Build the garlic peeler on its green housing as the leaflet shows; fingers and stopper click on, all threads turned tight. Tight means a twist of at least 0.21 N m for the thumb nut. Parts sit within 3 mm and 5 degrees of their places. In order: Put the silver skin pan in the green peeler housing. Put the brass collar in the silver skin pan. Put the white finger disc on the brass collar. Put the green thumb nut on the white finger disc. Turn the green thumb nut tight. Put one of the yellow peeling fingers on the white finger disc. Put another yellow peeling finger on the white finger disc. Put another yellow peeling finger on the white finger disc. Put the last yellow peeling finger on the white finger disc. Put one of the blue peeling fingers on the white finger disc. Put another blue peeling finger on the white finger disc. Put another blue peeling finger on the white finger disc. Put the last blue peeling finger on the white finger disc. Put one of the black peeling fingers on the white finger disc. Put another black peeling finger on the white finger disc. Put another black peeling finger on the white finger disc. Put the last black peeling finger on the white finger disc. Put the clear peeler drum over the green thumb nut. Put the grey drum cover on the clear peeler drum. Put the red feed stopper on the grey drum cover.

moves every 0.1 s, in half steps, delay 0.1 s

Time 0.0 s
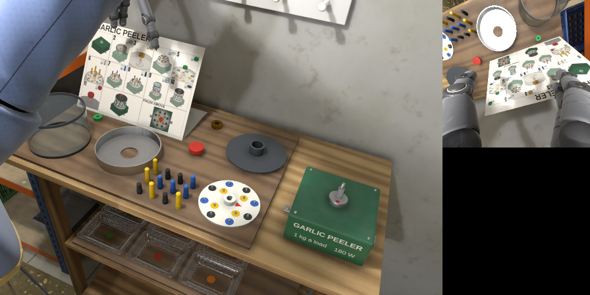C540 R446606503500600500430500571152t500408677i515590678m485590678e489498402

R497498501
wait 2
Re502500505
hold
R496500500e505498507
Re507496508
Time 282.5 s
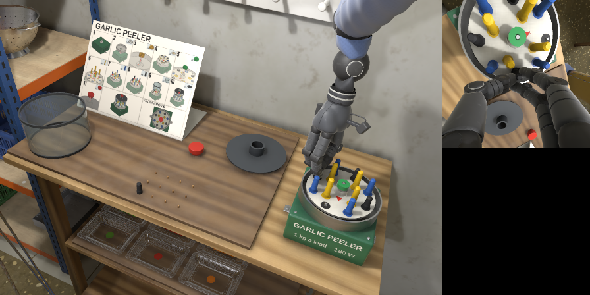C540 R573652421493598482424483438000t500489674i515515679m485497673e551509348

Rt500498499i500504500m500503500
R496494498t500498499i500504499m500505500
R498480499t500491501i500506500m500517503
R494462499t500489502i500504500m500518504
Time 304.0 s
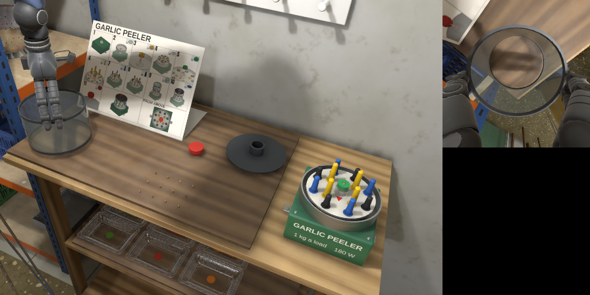C540 R390653473500600500533500406152t500399671i515600672m485600672e485526443

R600468465e588464440
R603474464e589464434
R603474464e585466430
R602474466e583468424
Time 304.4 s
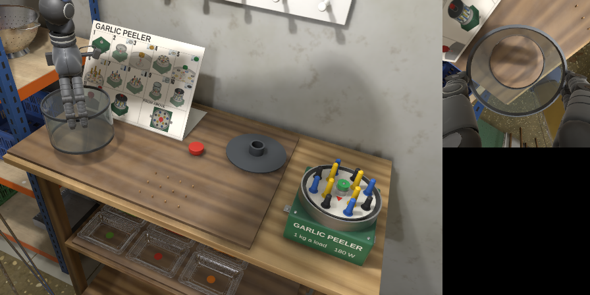C540 R412646466500600501533501406152t500399671i515600672m485600672e503518430

R600474465t500527510m500478509e582468419
R600474465
R600474465
R600476465
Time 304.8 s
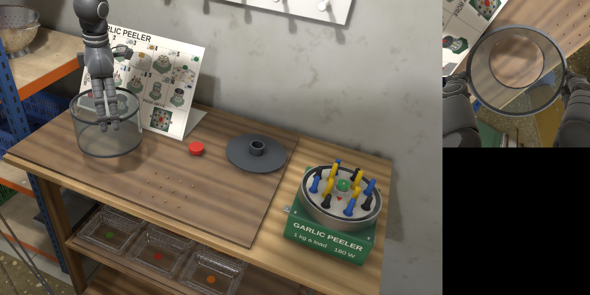C540 R434641458500600501534501406152t500399671i515600672m485600672e521510413

R602474466e563468407
R602474466e556464407
R601472468
R599474467
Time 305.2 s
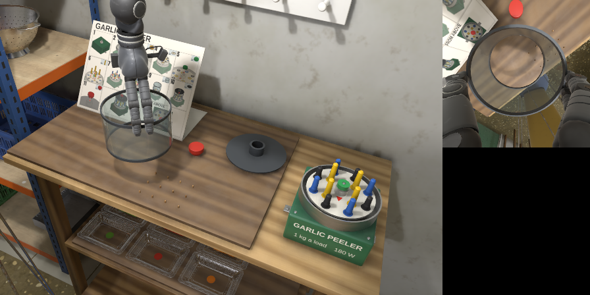C540 R457636450500600500533501406152t500399671i515600672m485600672e535504393

R600474465
R600474465
R600472465e534470402
R601472468e526472408
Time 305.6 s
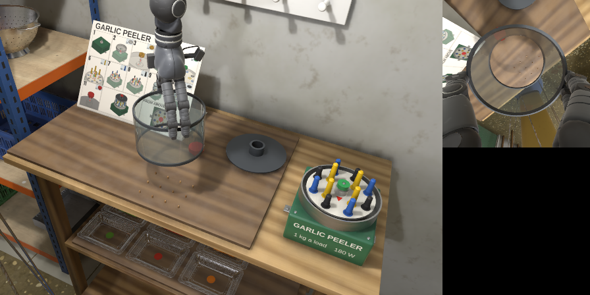C540 R480631443499600500534500406152t500399671i515600672m485600672e545498371

R601474468e524478408
R600474465e519484408
R602470466e515482413
R600474465e511488420
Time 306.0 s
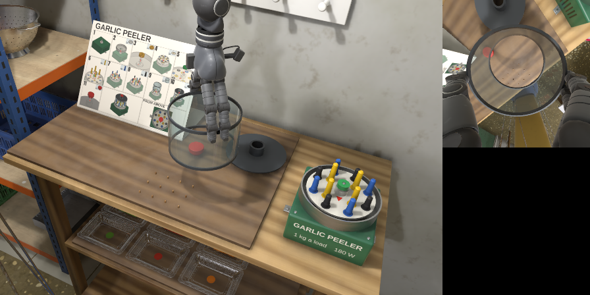C540 R503626435499600500534501406152t500399671i515600672m485600672e550492351

R600472465e508484421
R600474465t500526510m500477509e505486426
R599472467e503488434
R601472468e501490442
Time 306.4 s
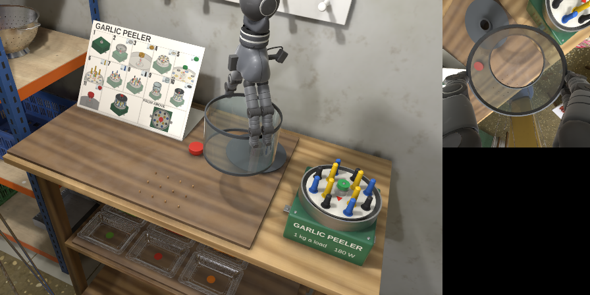C540 R525621427499600500534501406152t500399671i515600672m485600672e552489333

R600474465e500492444
R600472465e499492452
R600470465
R602472466
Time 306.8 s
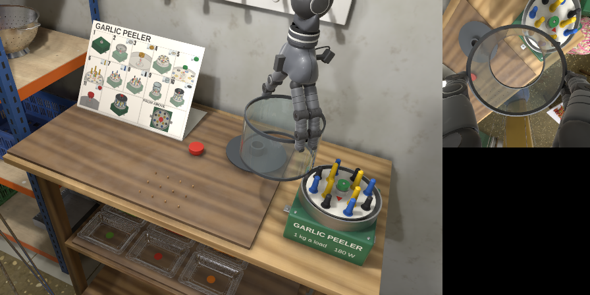C540 R548616420499600500534501406152t500399671i515600672m485600672e551486321

R600474465
R600476465e498494478
R597482466e499496486
R583510472e502512496
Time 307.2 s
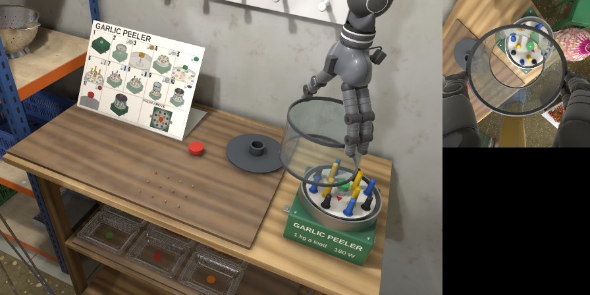C540 R571612412499600500534501406152t500399671i515600672m485600672e551485313

R564544477e505530507
R533564488e507538517
R508568498e507538522
R495552502
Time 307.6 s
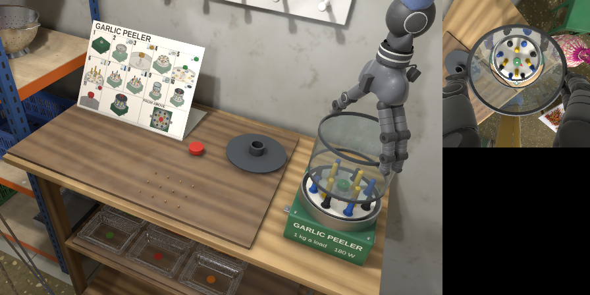C540 R586620407499600500533500406152t500399671i515600672m485600672e552489313

R493532501
R496510500
R496500500501500498500
hold
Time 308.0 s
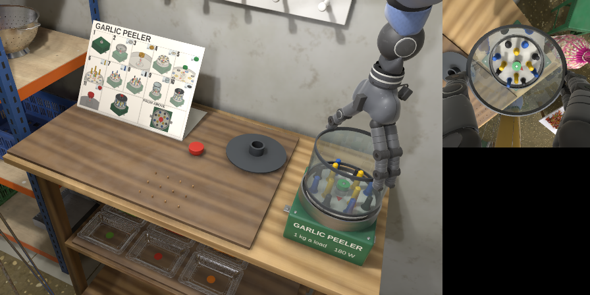C540 R586628407499600500533500406152t500399671i515600672m485600672e552493315

hold
hold
Rt500525510m500476509
hold
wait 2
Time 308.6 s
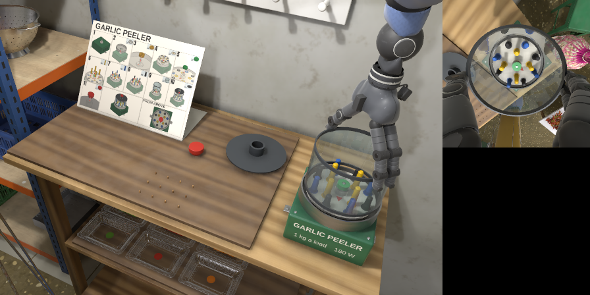C540 R585629407500600500533500406152t500398671i515599672m485600672e552493315

hold
R495492502
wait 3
R496502498499500502500
R499508497500500504500
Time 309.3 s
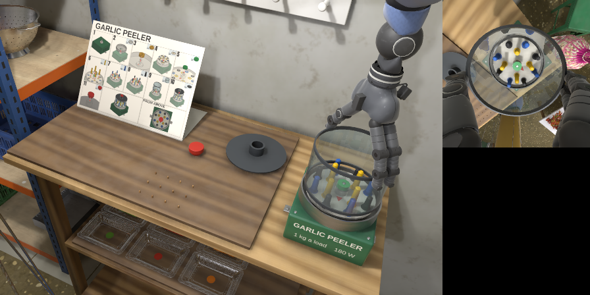C540 R585628407500600500533500406152t500398671i515599672m485600672e552493315

R499512497
R498512499
hold
hold
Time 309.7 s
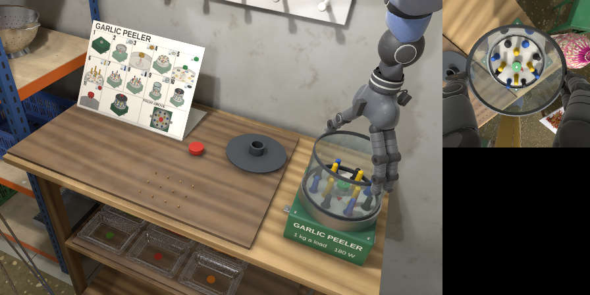C540 R586632407498600500533501406152t500398671i515599672m485600672e552495316

hold
hold
R496508500
R496520500
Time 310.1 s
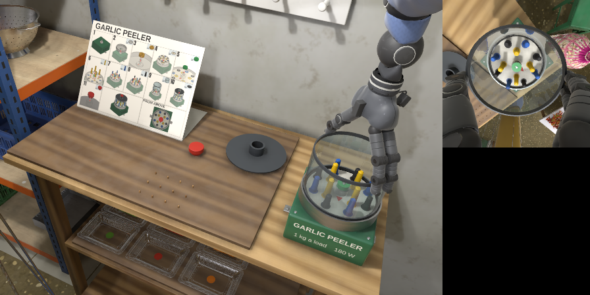C540 R585632407498600500533501406152t500398671i515599672m485600672e552495316

R497524501
R497518501
R497510501
R496504498t500519508i500484507m500482507
